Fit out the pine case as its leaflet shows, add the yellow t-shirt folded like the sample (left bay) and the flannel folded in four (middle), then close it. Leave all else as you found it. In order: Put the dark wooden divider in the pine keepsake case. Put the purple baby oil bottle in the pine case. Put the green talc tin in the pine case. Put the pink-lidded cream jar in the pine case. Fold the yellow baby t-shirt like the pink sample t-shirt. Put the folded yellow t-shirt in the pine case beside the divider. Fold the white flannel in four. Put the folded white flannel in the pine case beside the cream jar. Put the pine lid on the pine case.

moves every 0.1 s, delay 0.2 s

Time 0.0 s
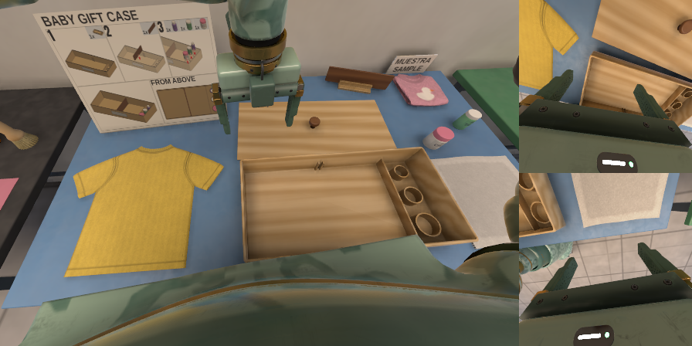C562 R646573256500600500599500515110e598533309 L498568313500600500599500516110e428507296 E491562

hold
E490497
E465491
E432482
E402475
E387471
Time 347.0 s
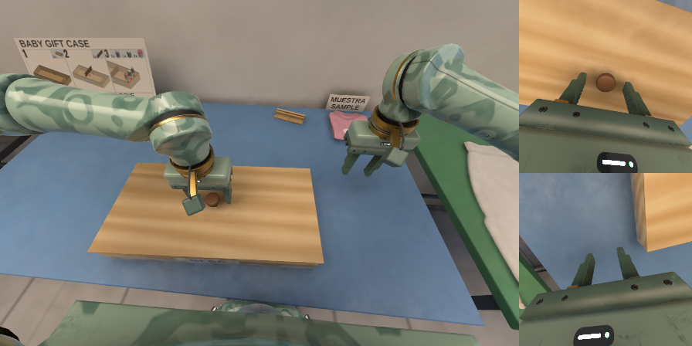C554 R557587316500600500401500511041e616548277 L471594301500600500400500504067e399533302 E504554

L482479499
L473486500500500501504
L468489501
L468489500
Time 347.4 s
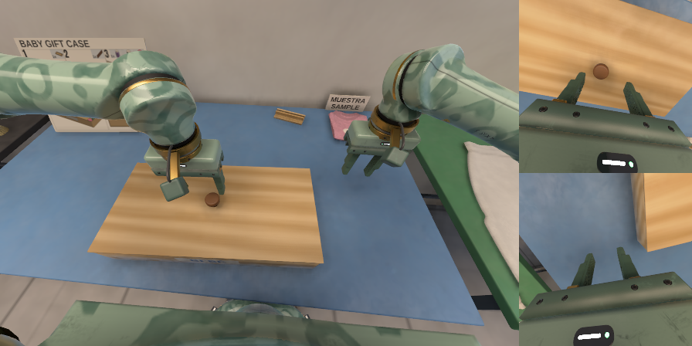C554 R557587316500600500401500511041e615548277 L466584301501600500400501504070e394527298 E504554

L468489500
L468489500500500500504
L468489500
L469490500500500501500
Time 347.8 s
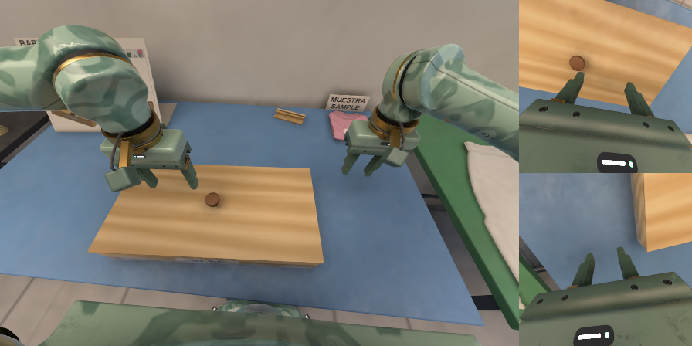C554 R557587316500600500401500511041e616548277 L453579301500600500400500504074e382525288 E504554

L472491500
L476491500
L481493500
L487496500
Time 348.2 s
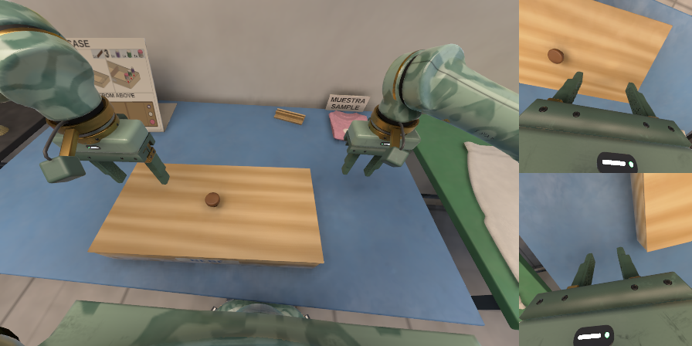C554 R557587316500600500401500511041e616548277 L439575302501600500400501504078e372525275 E504554

L494498500
hold
hold
hold
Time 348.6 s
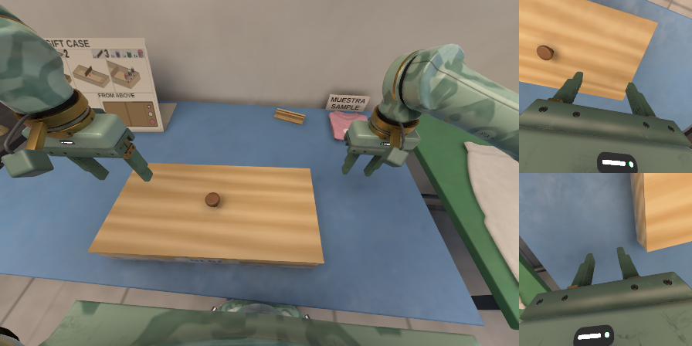C554 R557587316500600500401500511041e616548277 L433573302500600500400500504078e369525270 E504554

hold
hold
hold
hold
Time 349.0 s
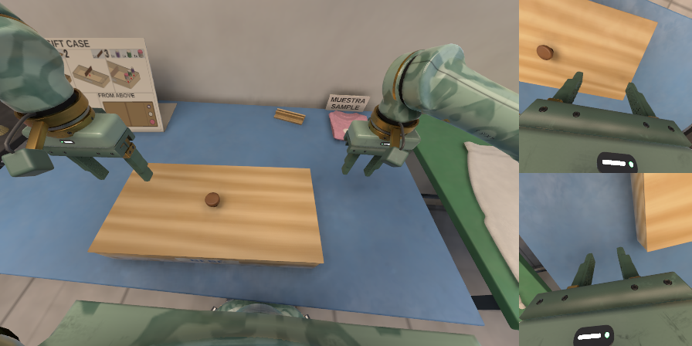C554 R557587316500600500401500511041e616548277 L433573302500600500400500504078e369525270 E504554

hold
hold
hold
hold
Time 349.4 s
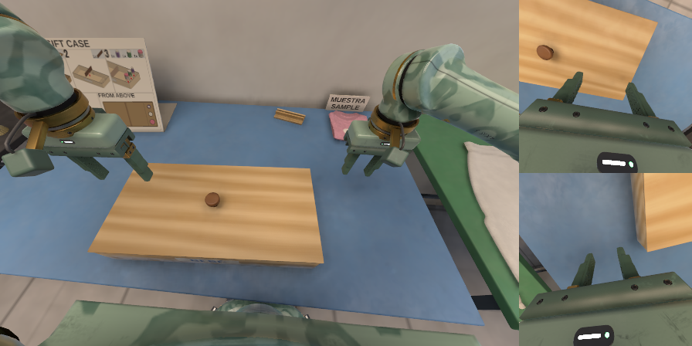C554 R557587316500600500401500511041e616548277 L433573302500600500400500504078e369525270 E504554

done
